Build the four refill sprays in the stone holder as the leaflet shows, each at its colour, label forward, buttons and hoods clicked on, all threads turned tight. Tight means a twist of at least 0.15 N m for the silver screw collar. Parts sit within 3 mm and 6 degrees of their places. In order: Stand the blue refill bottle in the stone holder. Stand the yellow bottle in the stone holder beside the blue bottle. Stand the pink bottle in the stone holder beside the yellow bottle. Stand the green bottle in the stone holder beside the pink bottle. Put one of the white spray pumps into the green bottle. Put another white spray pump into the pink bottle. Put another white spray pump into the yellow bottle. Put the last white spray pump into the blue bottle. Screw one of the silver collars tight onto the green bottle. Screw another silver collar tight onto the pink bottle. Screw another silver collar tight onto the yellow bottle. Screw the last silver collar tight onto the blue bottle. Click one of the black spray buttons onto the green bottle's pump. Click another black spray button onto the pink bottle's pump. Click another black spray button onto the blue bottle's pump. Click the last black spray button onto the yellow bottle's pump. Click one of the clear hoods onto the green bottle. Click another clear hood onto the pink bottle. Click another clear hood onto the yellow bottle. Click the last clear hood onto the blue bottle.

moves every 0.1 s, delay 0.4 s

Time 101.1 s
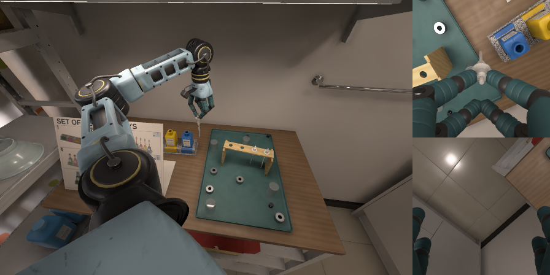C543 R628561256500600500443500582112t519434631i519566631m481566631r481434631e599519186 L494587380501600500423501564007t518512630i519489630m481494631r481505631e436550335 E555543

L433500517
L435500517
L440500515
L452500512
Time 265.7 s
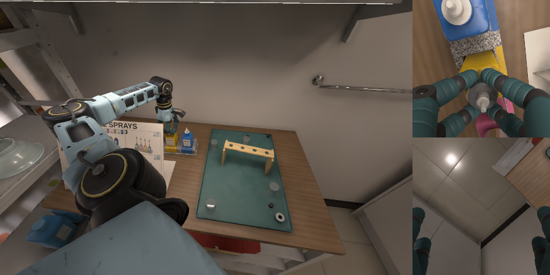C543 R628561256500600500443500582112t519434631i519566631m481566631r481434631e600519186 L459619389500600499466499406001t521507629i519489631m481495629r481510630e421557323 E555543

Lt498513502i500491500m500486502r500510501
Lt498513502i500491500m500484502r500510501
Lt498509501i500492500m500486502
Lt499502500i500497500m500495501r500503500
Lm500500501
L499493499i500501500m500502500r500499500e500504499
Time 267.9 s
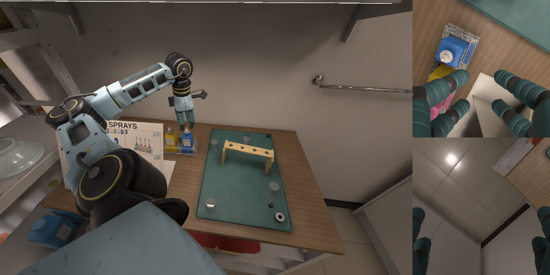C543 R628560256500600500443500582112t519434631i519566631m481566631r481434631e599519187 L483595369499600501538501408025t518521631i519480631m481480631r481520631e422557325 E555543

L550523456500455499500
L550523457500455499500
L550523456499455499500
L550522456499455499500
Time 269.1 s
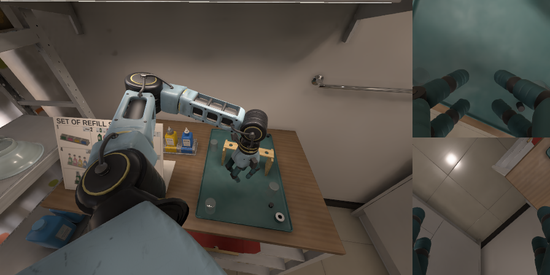C543 R628560256500600500443500582112t519434631i519566631m481566631r481434631e599519186 L537619324499600501588501547025t518521631i519480631m481480631r481520631e466548345 E555543

L545521460499459499500
L538518466499465499500e549509482
L529514473500473499500e538508483
L519508482500482498500
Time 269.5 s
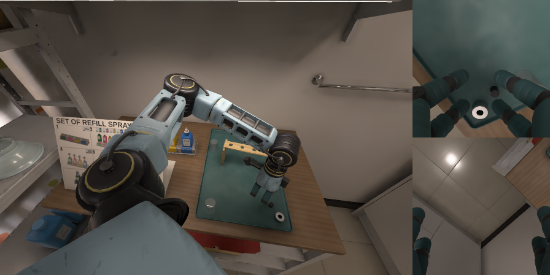C543 R628560256500600500443500582112t519434631i519566631m481566631r481434631e599519186 L552626312499600501557500582025t518521631i519480631m481480631r481520631e483550344 E555543

hold
hold
hold
hold
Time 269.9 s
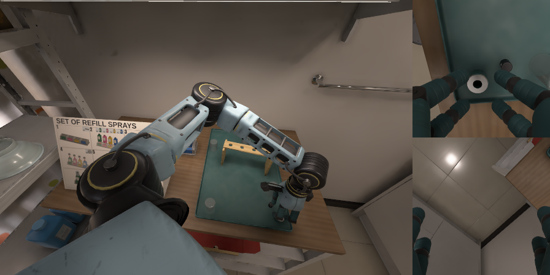C543 R627561256500600500443500582112t519434631i519566631m481566631r481434631e598519186 L565632301499600500522500598025t518521631i519480631m481480631r481520631e501554339 E555543

L499500499500500500500
hold
L499502499500499500500
L499509500500495500500
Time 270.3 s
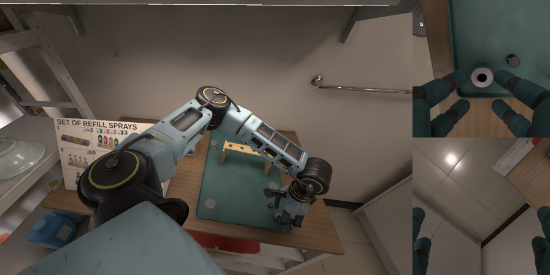C543 R628561256500600500443500582112t519434631i519566631m481566631r481434631e599519186 L566634300500600500516500599025t518521631i519480631m481480631r481520631e503555337 E555543

L500516500500490500500
L500520501500489500500
L499520500500491500500
L499519500
L499516500
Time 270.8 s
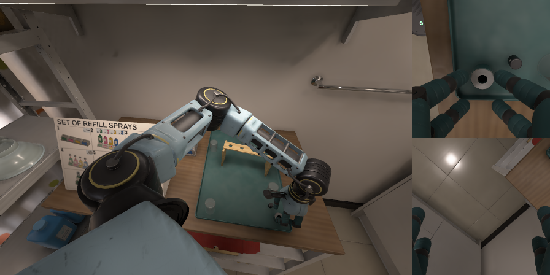C543 R627561256500600500443500582112t519434631i519566631m481566631r481434631e599519186 L566636300500600500513500599025t518521631i519480631m481480631r481520631e504556337 E555543

L499511500
hold
L499501499
hold
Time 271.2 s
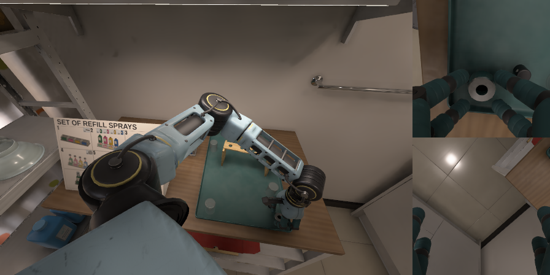C543 R627561256500600500443500582112t519434631i519566631m481566631r481434631e599519186 L566643300500600500504500600025t518521631i519480631m481480631r481520631e505560336 E555543

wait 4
L499500501
hold
hold
hold
Lt500495500i500504500m500506500r500494500
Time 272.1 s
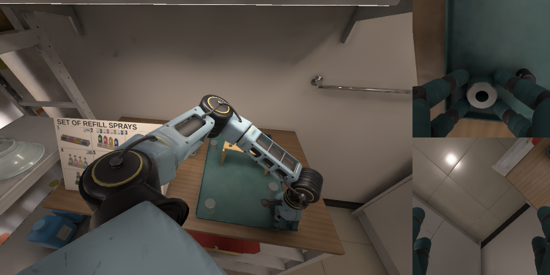C543 R627561256500600500443500582112t519434631i519566631m481566631r481434631e599519186 L566645300500600500504500600025t518521631i519480631m481480631r481520631e505561336 E555543

hold
Lt500495500i500504500
Lt500495500i500504500m500506500r500494500
Lt500495500i500504500m500506500r500494500
Lt500495500i500504500
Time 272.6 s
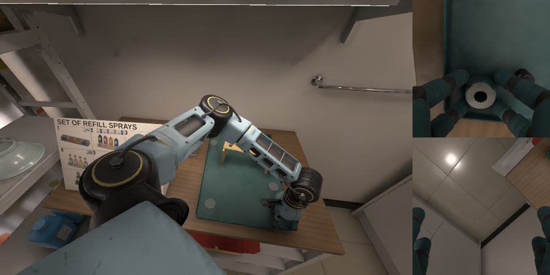C543 R627561256500600500443500582112t519434631i519566631m481566631r481434631e599519186 L566645300500600500504500600021t518519631i519481631m481482631r481518631e505561336 E555543

Lt501500500i500505501m500500499r500499500
Lt500497498i500504498m500506497r500495497
Lt500493497i500510496m500512495r500489495
Lt500488495i500515493m500518492r500483492
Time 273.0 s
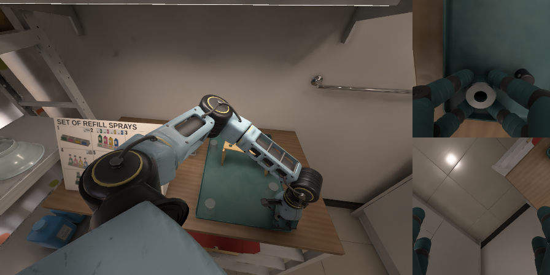C543 R627561256500600500443500582112t519434631i519566631m481566631r481434631e599519186 L566645300500600500504500600012t518513632i519485631m481487632r481512632e505561336 E555543

L499497500
L498489500500499500500t500491496i500514494m500515493
L495479503500497500500
L487469511500492500500
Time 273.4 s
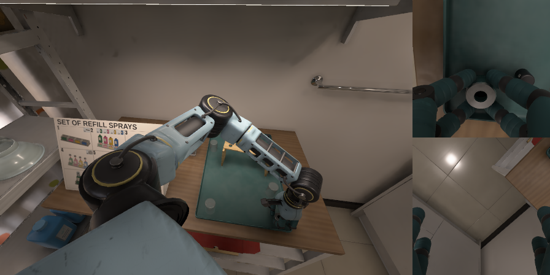C543 R628561256500600500443500582112t519434631i519566631m481566631r481434631e599519186 L566645300500600500504500600009t519512631i519487631m481488631r481511631e505561336 E555543

L477463522500486500500
L466465532500480500500
L459469540500476501500
L455474544500473501500e443486515
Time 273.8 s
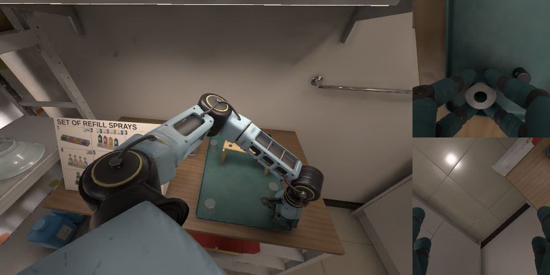C543 R627561256500600500443500582112t519434631i519566631m481566631r481434631e599519186 L566642300500600500502500600005t519510630i519488630m481490630r481509630e504560337 E555543

L453478545500472501500
L453480545500471501500
L453480545500471501500
L453480546500471501500t499493497i501514493
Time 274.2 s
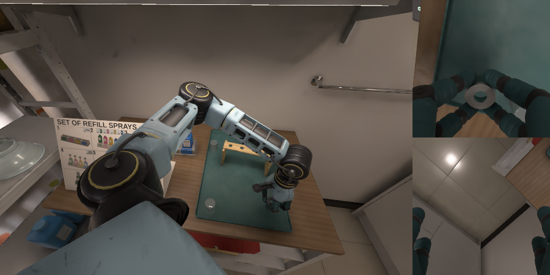C543 R627561256499600500443500582112t519434631i519566631m481566631r481434631e599519186 L555629312501600500478500598005t519510630i519488630m481490630r481509630e485553344 E555543

L452481546500471501500
L452481546500470501500
L452480546500470501500
L452480545500470501500
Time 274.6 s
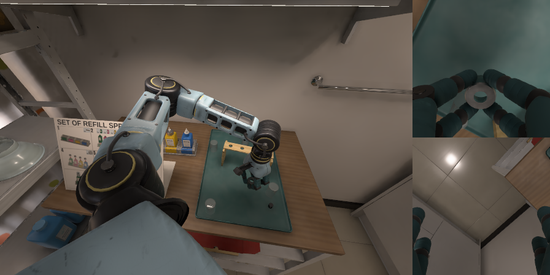C543 R628562256499600500443500582112t519434631i519566631m481566631r481434631e599519186 L539622328501600500447501585005t519510630i519488630m481490630r481509630e463551345 E555543

L453480546501471501500
L453481546501471501500e468507483
L453480545500471501500e473507484
L452480545500471501500e477506485
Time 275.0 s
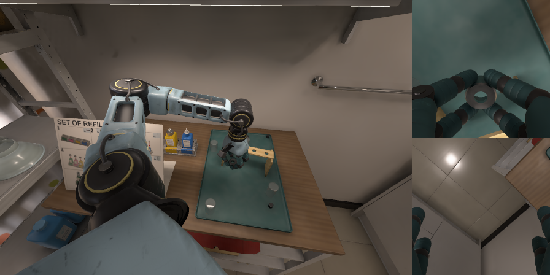C543 R628561256500600500443500582112t519434631i519566631m481566631r481434631e599519186 L525616342501600499424501565005t519510630i519489630m481490630r481509630e448551341 E555543

L452480545500471501500e482504487
L452480545500471501500e487503490
L453481545501470501500e492502494
L454484545501471501500e496502496
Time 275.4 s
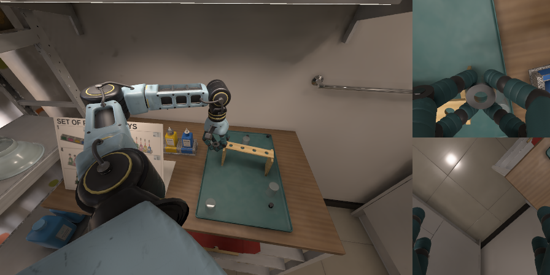C543 R628561256499600500443500582112t519434631i519566631m481566631r481434631e599519186 L509609358501600500406501535005t519510630i519489630m481490630r481509630e436552335 E555543

L455490543501472501500e499502499
L461500537501476501500i501514494m501514494r501485493
L468509529501481501500
L479517519501487501500i501514494m501514494r501485493
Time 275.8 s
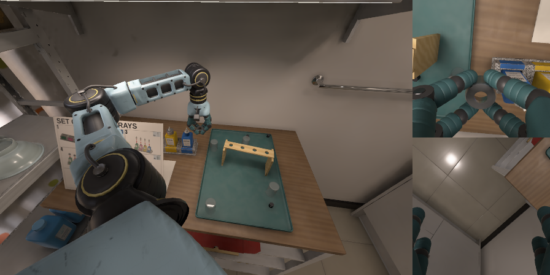C543 R628560256500600500443500582112t519434631i519566631m481566631r481434631e599519186 L494602374501600499400501501005t519510630i519489630m481490630r481509630e430553331 E555543

L488518510501492501500i501514494m501514494r501485493
L494513504i501514494m501514494r501485493
Li501514494m501514494r501485493
Li501514494m501514494r501485493
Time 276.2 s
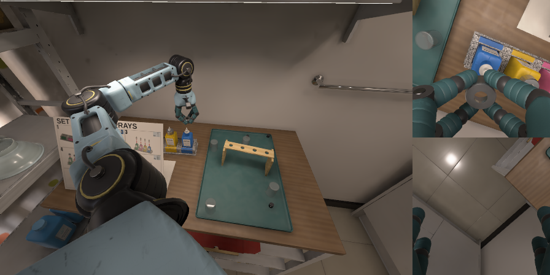C543 R628560256500600500443500582112t519434631i519566631m481566631r481434631e599519186 L479602389501600499405501470005t519510630i519489630m481490630r481509630e429554330 E555543

Li501514493m501514493r501485492
Li501514493m501514493r501485492
Li502514493m502514493r502485492
Li502514494m502514494r502485493
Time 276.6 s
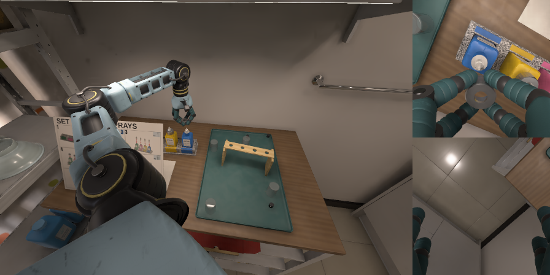C543 R628560256500600500443500582112t519434631i519566631m481566631r481434631e599519186 L477606391500600500406500465005t519510630i519488630m481490631r481509630e429554331 E555543

L500499498i502514494m502514494r502485493
L501499497t499493497i502514494m502514494r502485493
Li502514493m502514493r502485493
Li502514493m502514493r502485493
Li502514493m502514493r502485493
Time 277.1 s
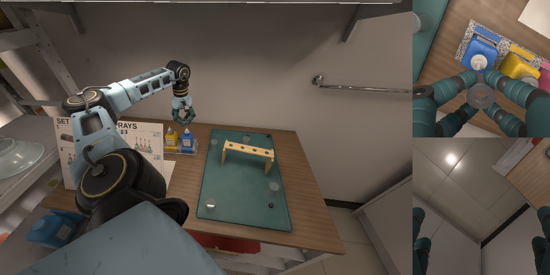C543 R628560256500600500443500582112t519434631i519566631m481566631r481434631e599519186 L477606391500600500406500465005t519510630i519489630m481490630r481509630e429554330 E555543

Li502514494m502514494r502485493
Li502513494m502514494r502485493
Li502513494m502513494r502485493
L501502495i502513494m502514494r502485493
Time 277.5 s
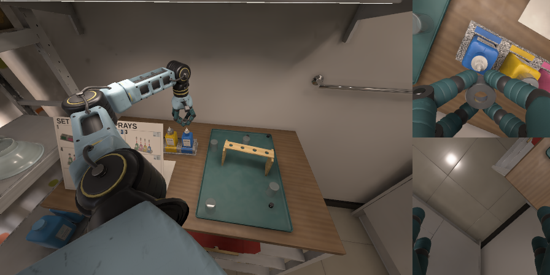C543 R628560256500600500443500582112t519434631i519566631m481566631r481434631e599519186 L477606390500600500406500465005t519510630i519489630m481490630r481509630e429554330 E555543

L504506490i502513494m502514494r502485493
L505512488i502513494m502514494r502485493
L504515489i502513494m502514494r502485493
L503517493i502513494m502514494r502485493
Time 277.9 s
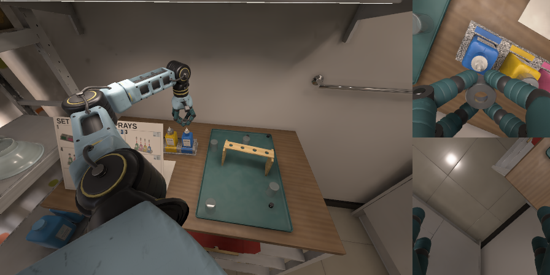C543 R628560256500600500443500582112t519434631i519566631m481566631r481434631e599519186 L477606390500600500406500465005t519510630i519489630m481490630r481509630e429554330 E555543

L501517496i502513494m502514493r502485493
L500513498i502513494m502514493r502485493
Li502513494m502514493r502485493
L500502498i502513494m502514494r502485493
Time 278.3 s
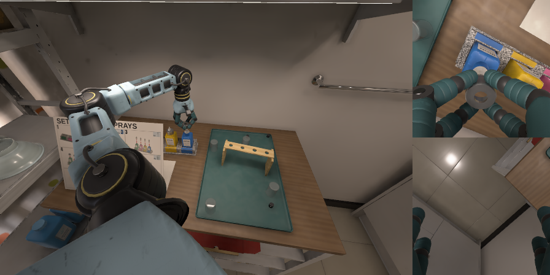C543 R628560256500600500443500582112t519434631i519566631m481566631r481434631e599519186 L479610388500600500406500465005t519510630i519489630m481490631r481509630e428554330 E555543

Li502513494m502514494r502485493
Li502513494m502514494r502485493
Li502513494m502514494r502485493
Li502513494m502514493r502485493
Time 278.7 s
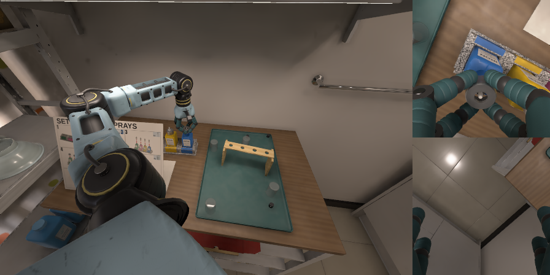C543 R628560256500600500443500582112t519434631i519566631m481566631r481434631e599519186 L479615387500600500406500465005t519510630i519489630m481490630r481509630e428554329 E555543

L500501499i502513494m502514493r502485493
L500502499500502500500i502513494m502514493r502485493
L500502498500509500500i502513494m502514494r502485493
L500501498500519500500i502513494m502514494r502485493
L500500498500536500500i502513494m502514494r502485493
L500499499500551500500i502513494m502514494r502485493
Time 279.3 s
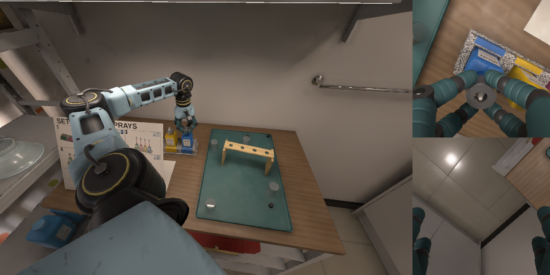C543 R628560256500600500443500582112t519434631i519566631m481566631r481434631e599519186 L479615387500600500406500465005t519510630i519489630m481490630r481509630e428554330 E555543

L500499499500561500500i502513494m502514493r502485493
L500499499500564499500i502513494m502514493r502485493
L499500499500566500500i502513494m503514493r502485493
L499500498500566500500i503513494m503514494r503485493
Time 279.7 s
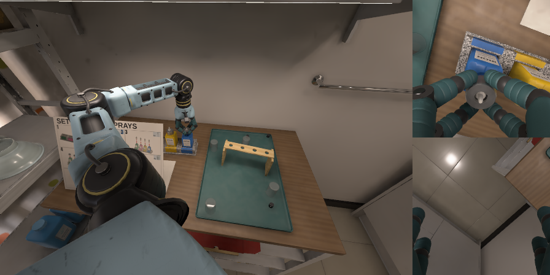C543 R628560256500600500443500582112t519434631i519566631m481566631r481434631e599519186 L479616387500600500400500493005t519510630i519489630m481490631r481509630e428554330 E555543

L500500498500566500500i503513494m503514494r503485493
L500500498500565500500i503513494m503514494r503485493
L500499499501565500500i503513494m503514494r503485493
L499499499501566500500i503513494m503514493r503485493
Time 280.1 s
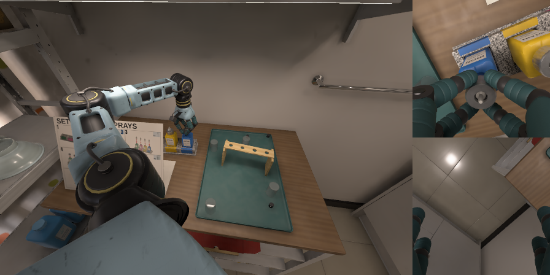C543 R628560256500600500443500582112t519434631i519566631m481566631r481434631e599519186 L479616387500600500417500556005t519510630i519489630m481491630r481509630e428554330 E555543

L499499499501566499500i503513494m503514493r503485493
L500500499500566500500i503513494m503514493r503485493
L500500498500565500500i503513494m503514494r503485493
L500501498500565500500i503513494m503514494r503485493
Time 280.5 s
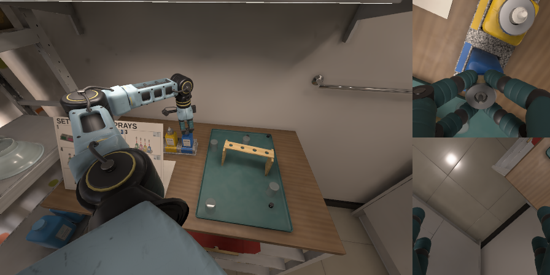C543 R628560256500600500443500582112t519434631i519566631m481566631r481434631e599519186 L479616387500600499482501598005t519510630i519489630m481490631r481509630e428553330 E555543

L500499499500566499500i503514494m503514494r503485493
L499499499500566499500i503514494m503514494r503485493
L499499499501566500500i503514494m503514494r503485493
L500500499501565500500i503514493m503514493r503485492
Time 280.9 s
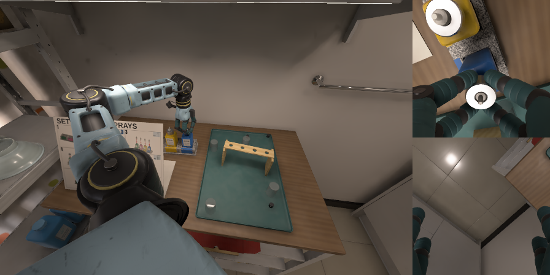C543 R628560256500600500443500582112t519434631i519566631m481566631r481434631e599519186 L479617387500600499557501582005t519510630i519489630m481491630r481509630e428552330 E555543

L500500498501566500500i503514493m503514493r503485492
L500501498500566499500i503514493m503514493r503485492
L500500499500566499500i503514494m503513494r503485493
L500500499500565500500i503514494m503513494r503485493
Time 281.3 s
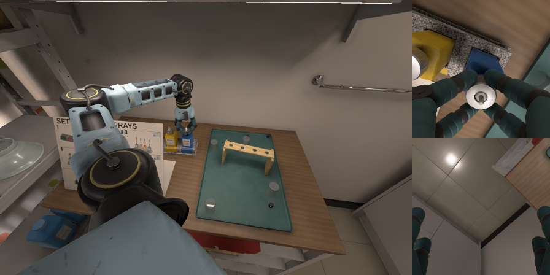C543 R628560256500600500443500582112t519434631i519566631m481566631r481434631e599519186 L479617387500600499598500518005t519510630i519489630m481491630r481509630e428552330 E555543

L500500499501566500500i503513494m503513494r503485493
L500500499501566500500i503514494m503513494r503485493
L500500499500566499500i503514494m503513494r503485493
L500500499500565500500i503514494m503513494r503485493
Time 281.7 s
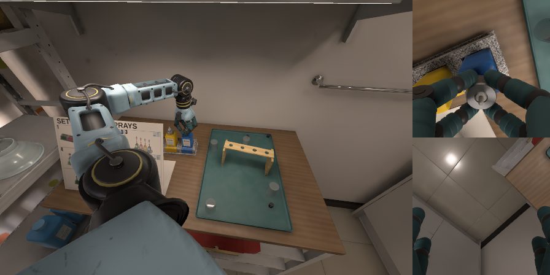C543 R628560256500600500443500582112t519434631i519566631m481566631r481434631e599519187 L479617387500600499582499443005t519510630i519489630m481491630r481509630e428551330 E555543

L500500499500565500500i503514494m503513494r503485493
L500500499500561500500i503514494m503513494r503485493
L500500499500542500500i503514494m503513494r503485493
Li503514494m503513494r503485493
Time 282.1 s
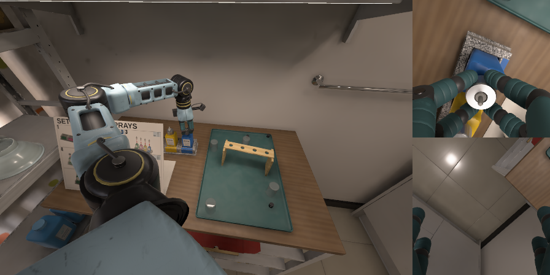C543 R628560256500600500443500582112t519434631i519566631m481566631r481434631e599519187 L479617387500600500507500400005t519510630i519489630m481491630r481509630e428551330 E555543

L500500499500507500500i503514494m503513494r503485493
Li503514494m503513494r503485493
Li503514494m503513494r503485493
L500499499i503513494m503512494r503486493
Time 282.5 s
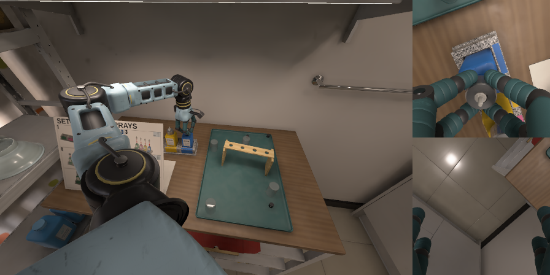C543 R628560256500600500443500582112t519434631i519566631m481566631r481434631e599519187 L479617387500600500450500414005t519510630i519489630m481491630r481509630e429550330 E555543

Lt499497498i502506497m502506497r502493497
Lt500501500i500499500m500499500r500501500
Lt500502500i500498500m500498500r500502500
Lt500504500i500496500m500496500r500504500
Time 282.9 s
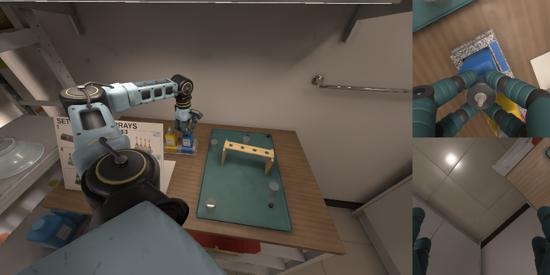C543 R628560256500600500443500582112t519434631i519566631m481566631r481434631e599519187 L479617387500600500444500417005t519510630i519489630m481491630r481509630e429550330 E555543

Lt500506500i500494500m500493500r500507500
Lt500507500i500493500m500492500r500508500
Lt500506501i500496501r500508500
Lt500502501i500499501m500497501r500504501
L499499498500486500500r500500501
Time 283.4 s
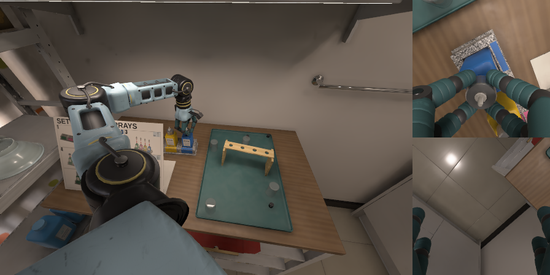C543 R628560256500600500443500582112t519434631i519566631m481566631r481434631e599519186 L479617387500600500444500417010t519513630i519486630m481488630r481512630e429550330 E555543

L499499498500465500500
L500500498500447500500m500501500
L500500498500438500500r500499500
L500499499500435500500
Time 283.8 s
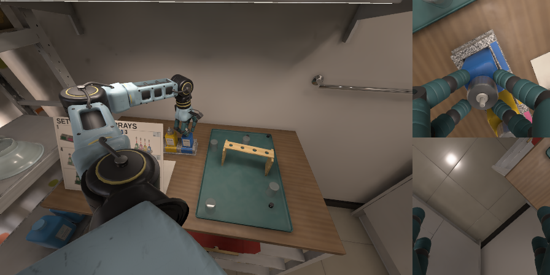C543 R628560256500600500443500582112t519434631i519566631m481566631r481434631e599519186 L479617387500600500444500417023t519520631i519481631m481481631r481520631e429550330 E555543

L500499499500435500500
L500499499500435500500
L500499498500434500500
L499498498500434500500e499503501
